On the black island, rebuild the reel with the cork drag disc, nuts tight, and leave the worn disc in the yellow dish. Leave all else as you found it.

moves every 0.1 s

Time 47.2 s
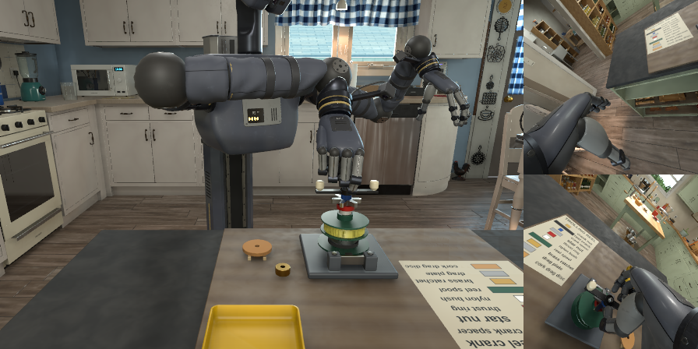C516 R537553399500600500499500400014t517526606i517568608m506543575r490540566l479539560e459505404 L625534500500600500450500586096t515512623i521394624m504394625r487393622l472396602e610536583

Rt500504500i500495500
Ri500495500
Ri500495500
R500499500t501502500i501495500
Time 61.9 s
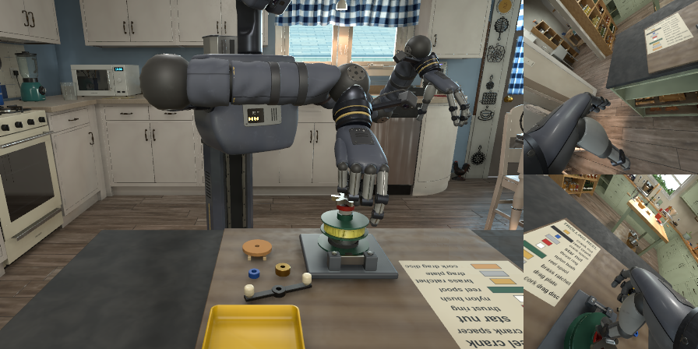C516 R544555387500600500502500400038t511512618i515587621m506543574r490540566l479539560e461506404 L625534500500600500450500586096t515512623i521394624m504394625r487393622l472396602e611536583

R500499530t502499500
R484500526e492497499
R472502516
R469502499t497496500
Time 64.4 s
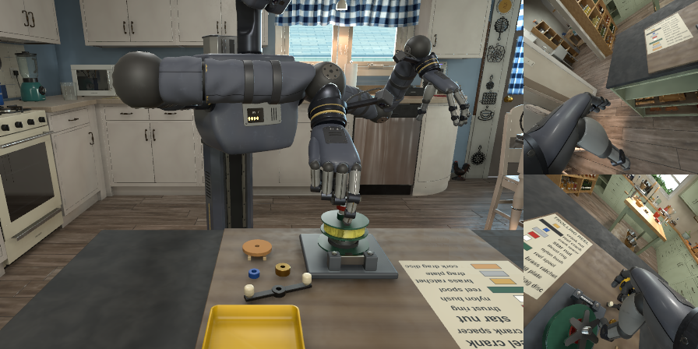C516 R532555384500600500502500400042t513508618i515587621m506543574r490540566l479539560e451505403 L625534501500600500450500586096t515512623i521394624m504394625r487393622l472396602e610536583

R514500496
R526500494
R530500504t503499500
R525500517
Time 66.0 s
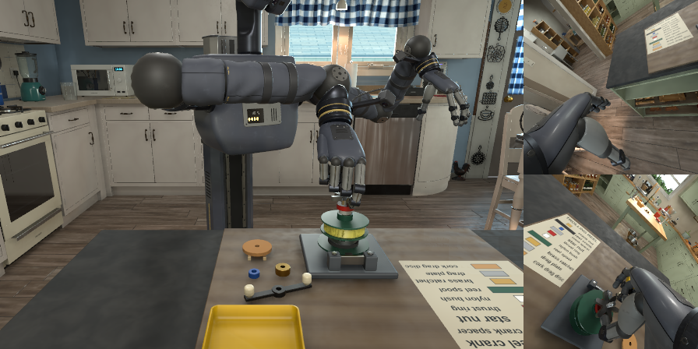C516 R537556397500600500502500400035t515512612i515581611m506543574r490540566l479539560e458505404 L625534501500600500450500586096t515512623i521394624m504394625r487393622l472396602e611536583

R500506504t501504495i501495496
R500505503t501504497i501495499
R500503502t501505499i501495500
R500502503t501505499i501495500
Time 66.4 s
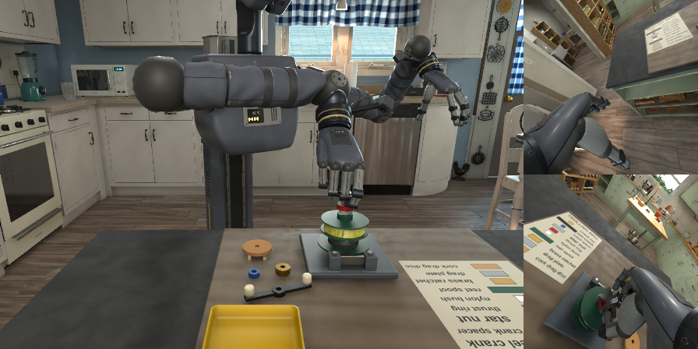C516 R538558398500600500502500400026t516518607i517574608m506543574r490540566l479539560e458507404 L625534501500600500450500586096t515512623i521394624m504394625r487393622l472396602e611536583

R500501503t500505500i500495500
R500500503t500503500i500495500
R499499502t500502500i500495500
Rt501502500i501495500
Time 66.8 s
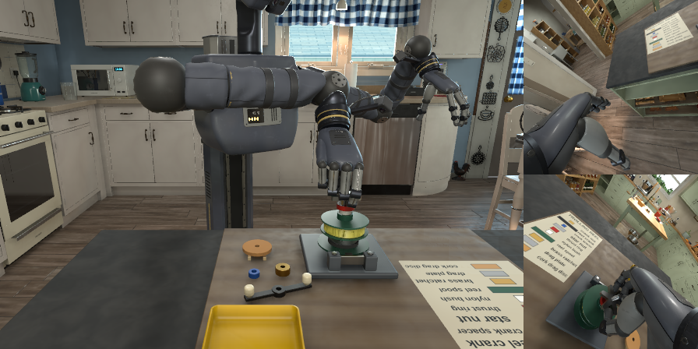C516 R537558399500600500502500400018t516522606i517568608m506543574r490540566l479539560e458507404 L625534501500600500450500586096t515512623i521394624m504394625r487393622l472396602e611536583

R499499500t500503500i500498500
Rt501504500i500501500
R500499500t500501500i500498499
Rt500504498i501493497m500500497r500500498l500500498
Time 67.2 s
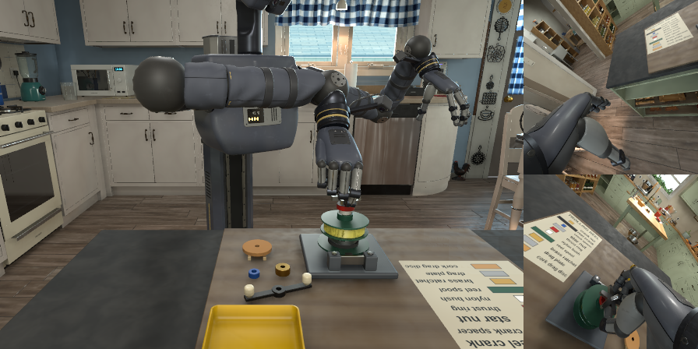C516 R537558399500600500502500400016t517524607i517567608m506543574r490540566l479539559e458507404 L625534501500600500450500586096t515512623i521394624m504394625r487393622l472396602e611536583

Rt500507497i502489495r500500497l501500497
Ri502491496m500500497
R500498500t501509497i502491497m500500497r500500497l501501497
R500495500m500500497r500500497
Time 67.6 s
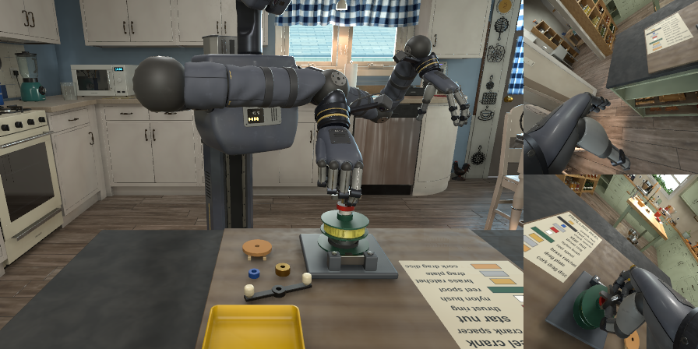C516 R537558399500600500502500400013t517527606i518565607m506544570r490540562l479540556e458506404 L625534501500600500450500586096t515512623i521394624m504394625r487393622l472396602e611536583

R500494500i501491497m500500497l500500498
Ri501490496m500500497r500500497l500500498
Rt500505498i501491497m500500497l500500498
Rm500500497r500501497l500501498
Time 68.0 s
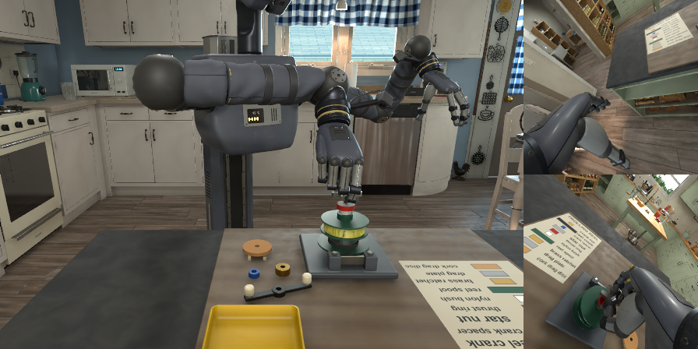C516 R537556399500600500502500400012t517527606i518565608m506544566r490540559l479540553e458506404 L625534501500600500450500586096t515512623i521394624m504394625r487393622l472396602e611536583

Rm500500497l500501498
R500495500i501491496m500501498
R500486500m500501498r499501499l500501499
R499478500
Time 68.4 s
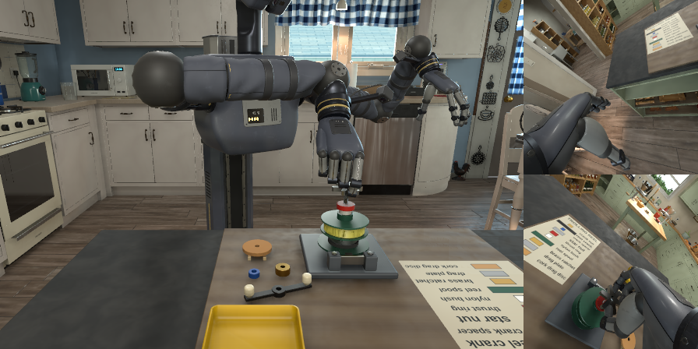C516 R537553399500600500502500400013t517527606i517565608m506545563r490541557l478541551e458505404 L625534500500600500450500586096t515512623i521394624m504394625r487393622l472396602e611536583

R499473500t500504498i502492497m500501499l500501499
R498477492r500501499
R494491479t500505498i502491496e492493500
R490505466500501500500t500506497i501490495r500501499
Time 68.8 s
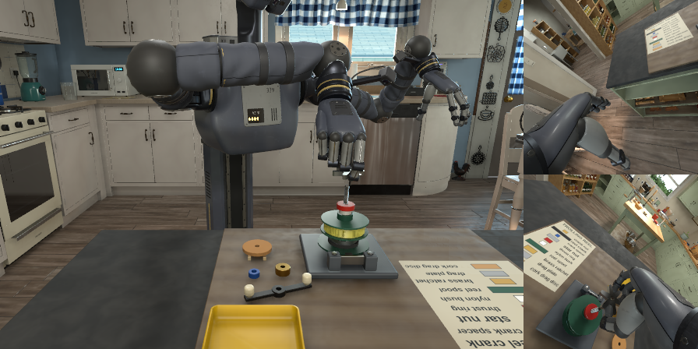C516 R536546393500600500502500400013t517527606i518565608m506545562r490542556l478542551e456500404 L625534501500600500450500586096t515512623i521394624m504394625r487393622l472396602e611536583

R488515457t500507497i501489495
R487522454
R487526455i502490496
R488530459500501500500
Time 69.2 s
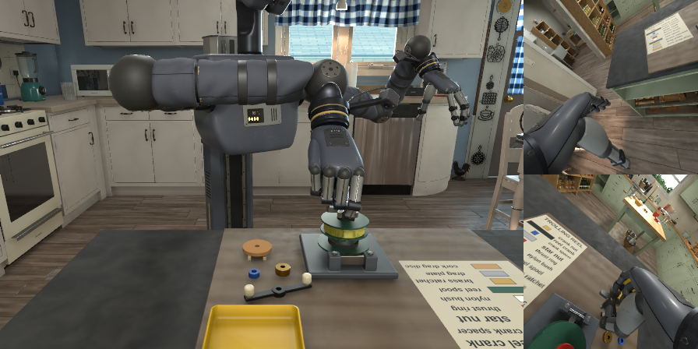C516 R530556373500600501501501400013t517527606i518565608m506545562r490543556l478542551e449506403 L625534500500600500450500586096t515512623i521394624m504394625r487393622l472396602e611536583

R489535463e493514499
R491540468
R493545474499501500500
R495545483
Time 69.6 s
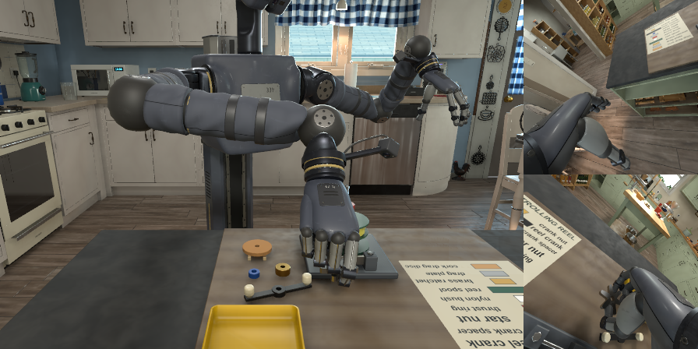C516 R526574360499600501499501400013t517527606i518565608m506545562r490543556l478542551e448514402 L625534500500600500450500586096t515512623i521394624m504394625r487393622l472396602e610536583

R498541492
R500530498
R500516500e503504500
R500505501t500504498i501495498e501499500
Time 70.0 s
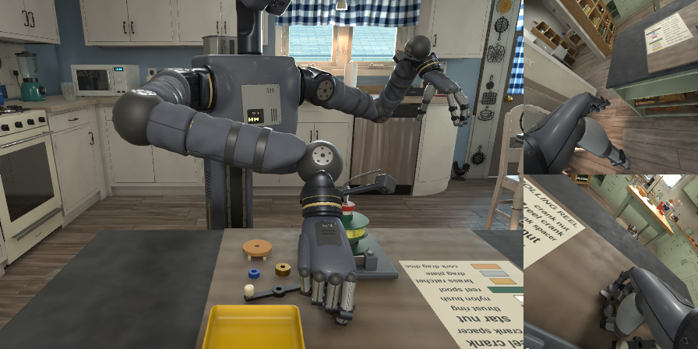C516 R526585359499600500499500400013t517527606i518565608m506545562r490543556l478542551e449520403 L625534500500600500450500586096t515512623i521394624m504394625r487393622l472396602e611536583

Rt500500499i500499500
Rt500498500i500501500
Rt500497500i500502499
Rt500496500i500503499
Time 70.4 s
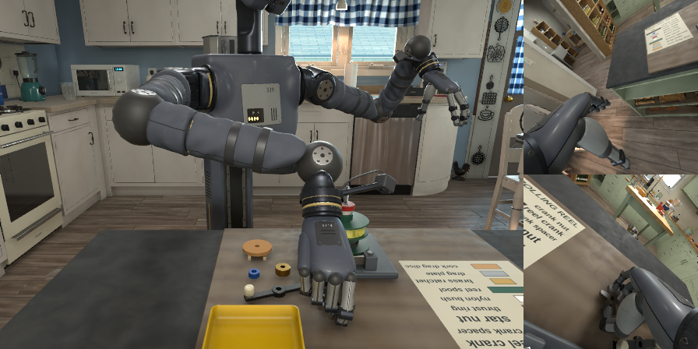C516 R526585359500600500499500400017t517525607i518568608m506545562r490543556l478542551e449520403 L625534500500600500450500586096t515512623i521394624m504394625r487393622l472396602e610536583

R500499500t499493500i499508499m500499503r500499502l500499501
Rt497491500i498509499m500499506r500498506l501497503
Rt499495500i499506500r500498506l500499504
R500498500t500499500i500502500m500500506r500498504l501498504
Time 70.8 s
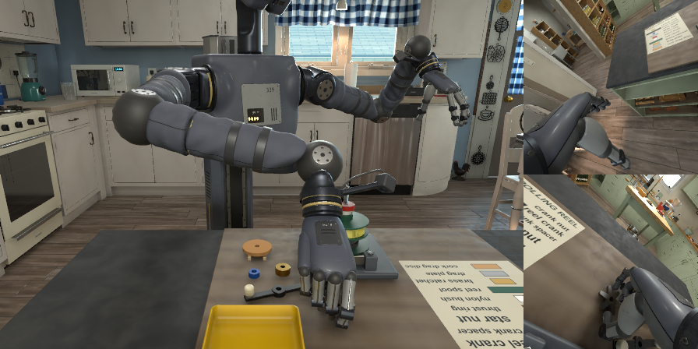C516 R526585359500600500499500400029t516517607i516576607m506544568r490540561l478540554e449520403 L625534501500600500450500586096t515512623i521394624m504394625r487393622l472396602e610536583

R500487500i500499500m500500505r500500505l500499505
R500474501500499499500m500499505
R501463505500496498500t500501500r500500502
R502457511501493497500r500500501l501500502
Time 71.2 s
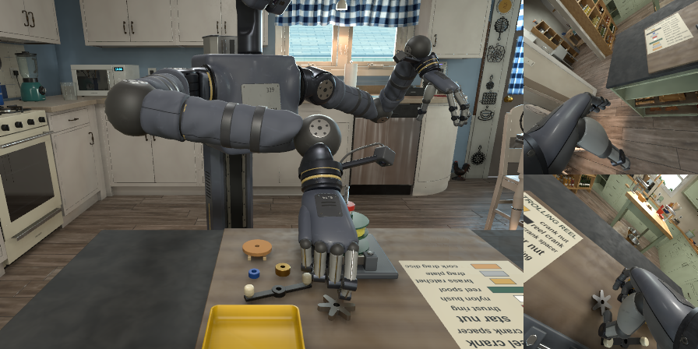C516 R527572361502600500503500400026t516518607i516575607m506543574r490540565l478539558e446516403 L625534501500600500450500586096t515512623i521394624m504394625r487393622l472396602e610536583

R505458519501492497500m500500501r500500501e488479500 Le500501500
R508462527501492497500
R509467534501492496500
R511472538501491496500
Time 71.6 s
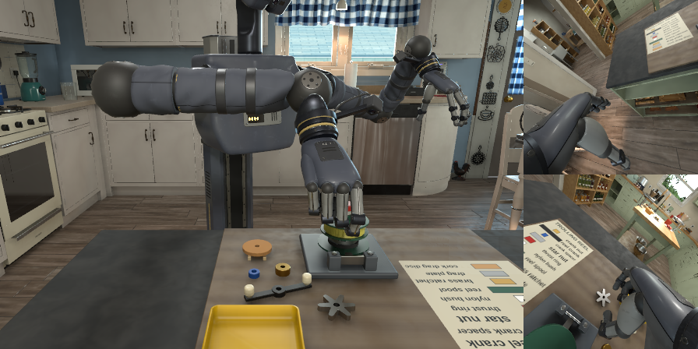C516 R530556373507600502516500401026t516518607i516575607m506543574r490540566l479539560e442508403 L625534501500600500450500586096t515512623i521394624m504394625r487393622l472396602e611536583

R511476540501491497500
R512480541501492497500
R512484542501492496500e504490501
R512489541502492496500
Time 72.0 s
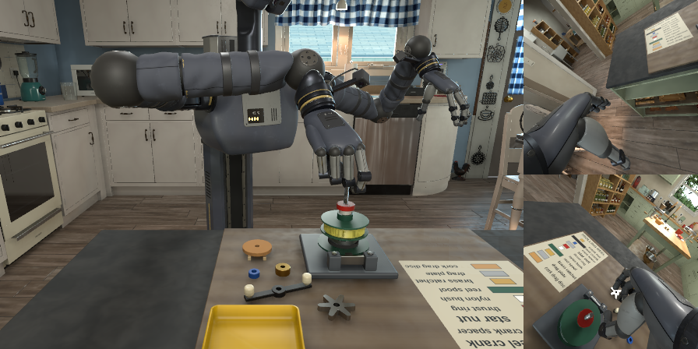C516 R536548392512599504528500404026t516518607i516575607m506543574r490540566l479539560e442505403 L625534501500600500450500586096t515512623i521394624m504394625r487393622l472396602e611536583

R508494530502492496500
R505499517501492496500
R502502508501495498500
R500501503
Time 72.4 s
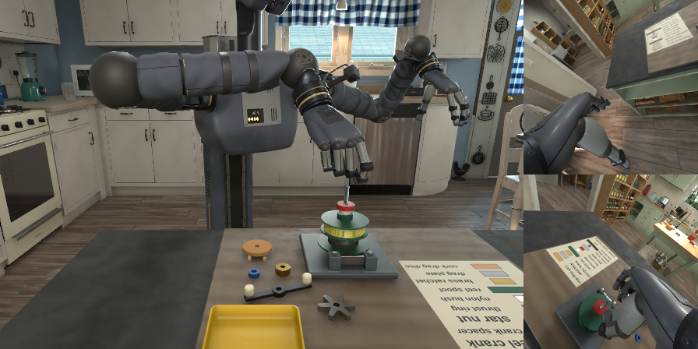C516 R538547399516599506537500407026t516518607i516575607m506543574r490540566l479539560e441505403 L625534501500600500450500586096t515512623i521394624m504394625r487393622l472396602e611536583

R501500502500499500500
hold
R500500500
hold
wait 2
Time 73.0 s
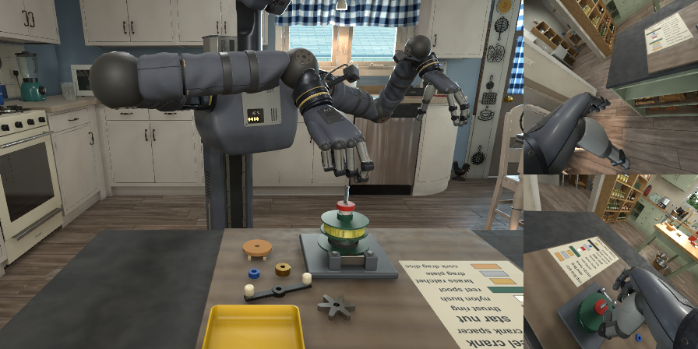C516 R538547399516599506537500407026t516518607i516575607m506543574r490540566l479539560e441505403 L625534501500600500450500586096t515512623i521394624m504394625r487393622l472396602e611536583

R500513500
R499526500
R499530500
R500525499t501504500i501496500
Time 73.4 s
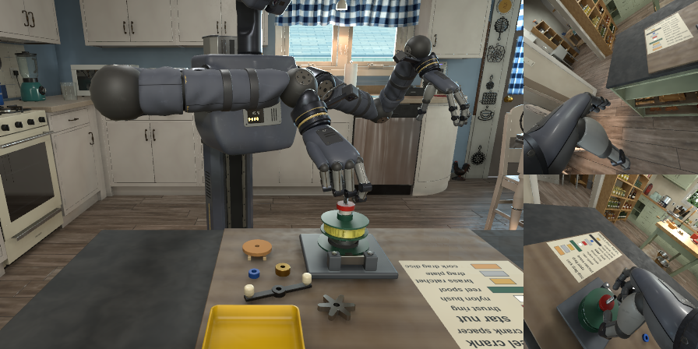C516 R538557399516599506537500407026t516519607i516575607m506543574r490540566l479539560e441510403 L625534500500600500450500586096t515512623i521394624m504394625r487393622l472396602e611537583

R500515500t501505500
Ri501495501
R500500500i500495501
R500500500i500495500
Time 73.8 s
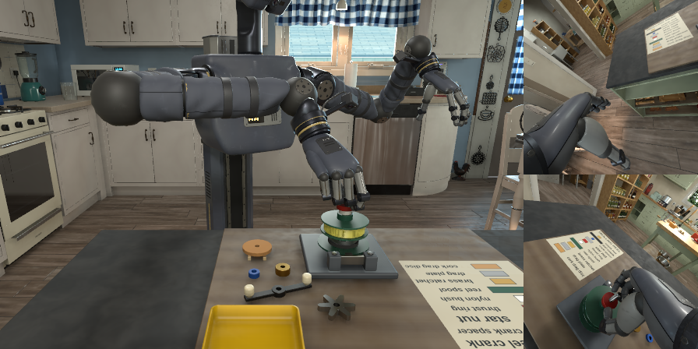C516 R538560399516599506537500407018t517523607i517569608m506543574r490540566l479539560e441512403 L625534501500600500450500586096t515512623i521394624m504394625r487393622l472396602e611536583

Rt500502500i500495500
R500499500t500503500i501495500
Rt500502500i500497500
R500499500t500501499i500498498m500500499r500500499
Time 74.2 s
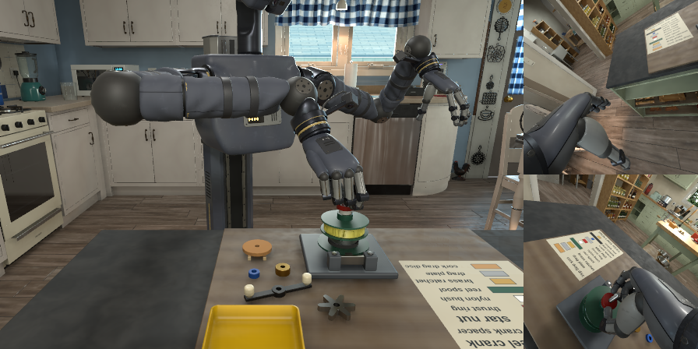C516 R538560399516599506537500407016t517524607i517566609m506543574r490540566l479539560e441512403 L625534501500600500450500586096t515512623i521394624m504394625r487393622l472396602e611536583

Rt500504498i501495497m500500497r500500497l500500498
Rt500505498
Rt500502499i501497499m500500497r500500497l501500497
Rm500500497r500500497
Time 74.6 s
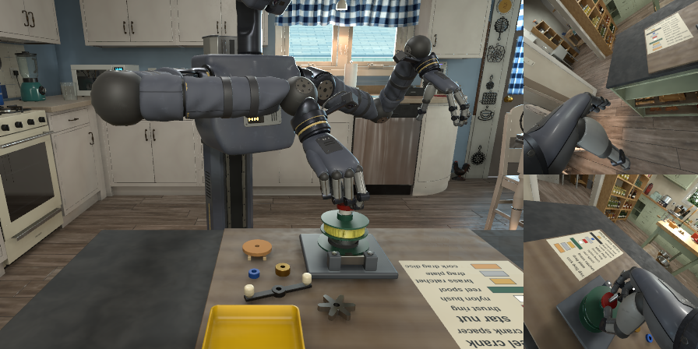C516 R538560399516599506537500407015t517525607i518567608m506543571r490540563l479539557e441512403 L625534501500600500450500586096t515512623i521394624m504394625r487393622l472396602e611536583

R500499500m500500497r500500497l500500497
Rm500500497r500501498
hold
Rr500501499l500501499
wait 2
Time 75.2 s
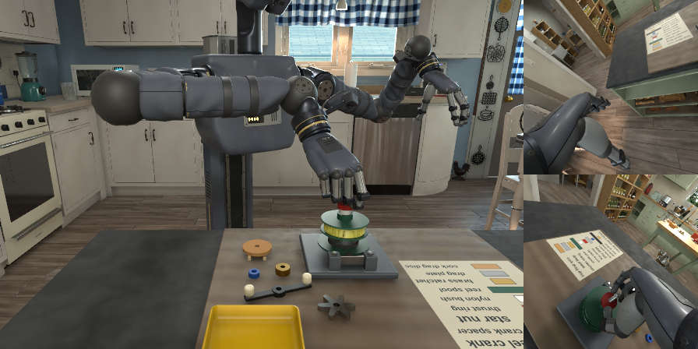C516 R538560399516599506537500407015t517525607i518567608m506543567r490541560l479540554e441512403 L625534501500600500450500586096t515512623i521394624m504394625r487393622l472396602e611536583

R500490500e499493500
R500480500e499488500
R500468500e501482501
R498462500500501500500
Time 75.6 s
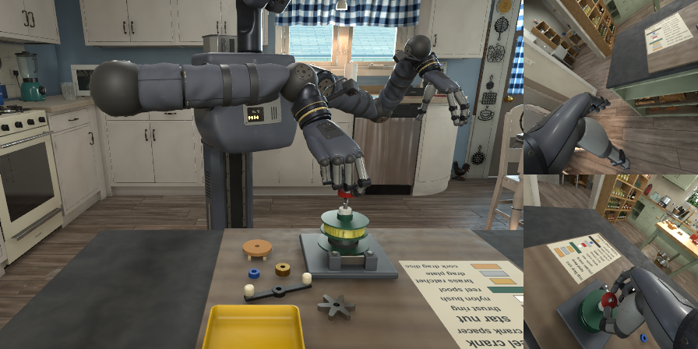C516 R538552399516599506537500407015t517525607i518567608m506543567r490541560l479540554e441507403 L625534501500600500450500586096t515512623i521394624m504394625r487393622l472396602e610536583

R494471498500503500500
R486487493500505500500
R473503486500506500500
R462514481500507500500
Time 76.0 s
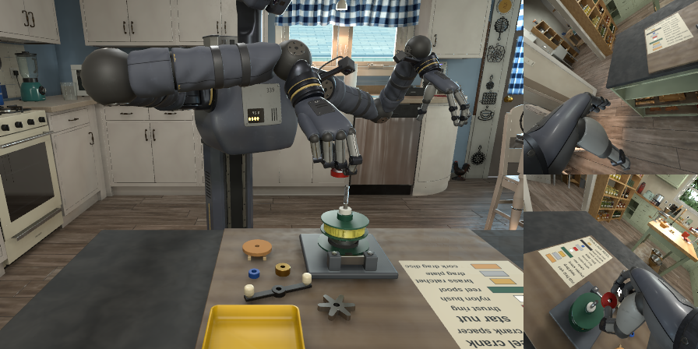C516 R532544396516599505531500405015t517525607i518567608m506543567r490541560l479540554e436504403 L625534501500600500450500586096t515512623i521394624m504394625r487393622l472396602e611536583

R457521479501508500500e460509507
R456522478500508500500
R457524478500508500500
R458526479500508501500
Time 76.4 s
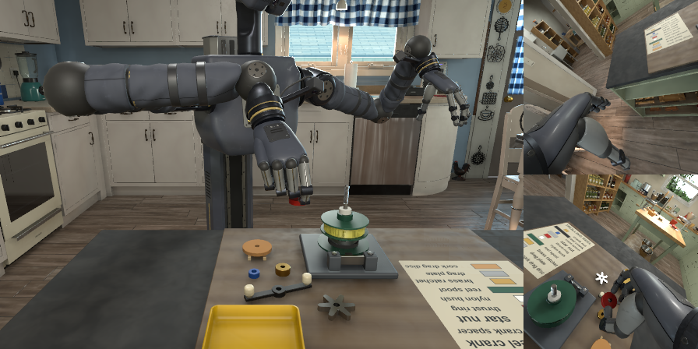C516 R513554386517598503519500402015t517525607i518567608m506543567r490541560l479540554e418509407 L625534501500600500450500586096t515512623i521394624m504394625r487393622l472396602e611537583

R459529480500508501500
R461531480500508500500e471508514
R464534482500508500500
R468537485500508500500
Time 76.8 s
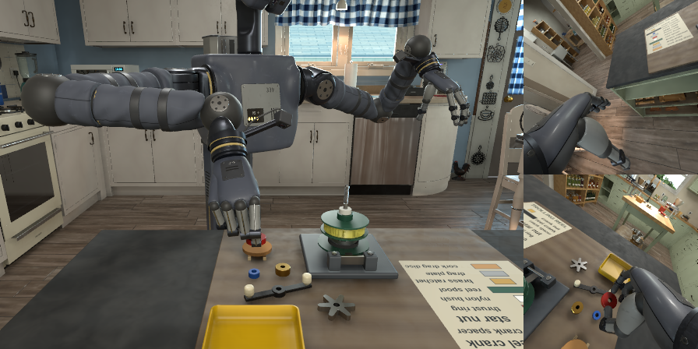C516 R495568377517599501507500400015t517525607i518567608m506543567r490541560l479540554e405514413 L625534501500600500450500586096t515512623i521394624m504394625r487393622l472396602e611536583

R479538490500507500500
R489534494499505500500
R496523497
R499510500500501500500t500501499i500498499
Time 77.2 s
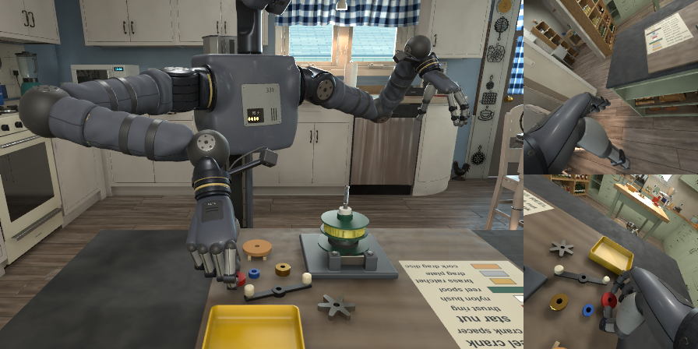C516 R489582374517599500500500400015t517525607i518566608m506543567r490541560l479540554e402519415 L625534500500600500450500586096t515512623i521394624m504394625r487393622l472396602e611536583

Rt500500499i500499500
Rt500499500i500501500
R501499500t500497500i500502500
Rt499495501i499506500m500500501r500500501l500500501
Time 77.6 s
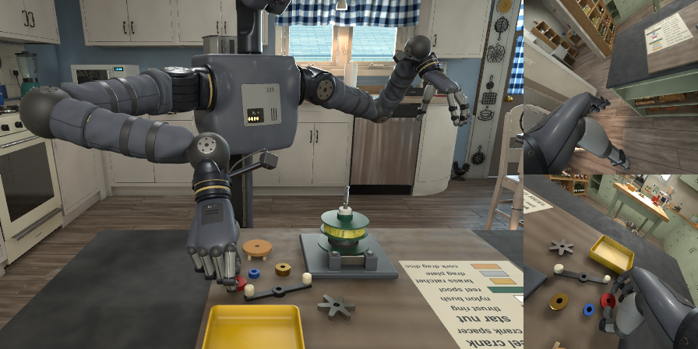C516 R489583374517598500499500400017t518524607i518567608m506543567r490541560l479540554e403519415 L625534501500600500450500586096t515512623i521394624m504394625r487393622l472396602e611536583

Rt499495500i499507500m500500504r500500502l500500502
Rt499497500m500500505l500500503
Rm500500505r500500502l500500503
R500498500i500500499r500500502
